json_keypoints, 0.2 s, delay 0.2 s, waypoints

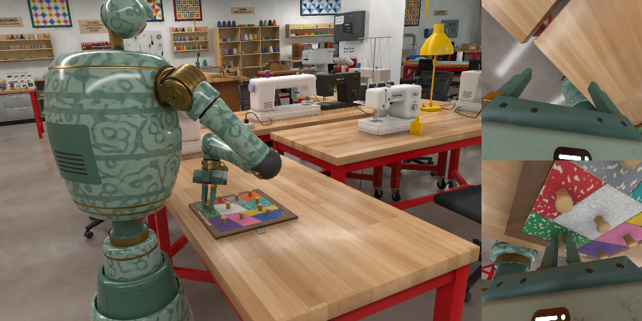R 199 -182 32, -40 -9 -91, 23 -97 0, 16. L 484 336 135, 1 0 -100, 0 -100 0, 110. Base. Camera -747 -898 547, 82 50 -29, 50 -86 -5
{"right": {"points": [247.1, -170.4, 141.7, 195.2, -164.2, 32.2, 203.4, -199.2, 32.2]}, "left": {"points": [483.5, 335.0, 255.3, 484.1, 270.6, 135.0, 484.2, 400.6, 135.6]}, "base": [0.0, 0.0, 0.000]}

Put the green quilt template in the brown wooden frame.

{"right": {"points": [246.1, -170.8, 142.2, 192.6, -154.5, 32.3, 205.6, -209.0, 32.2]}, "left": {"points": [484.6, 335.7, 255.0, 484.5, 270.7, 135.0, 484.5, 400.7, 135.0]}, "base": [0.0, -0.1, 0.000]}
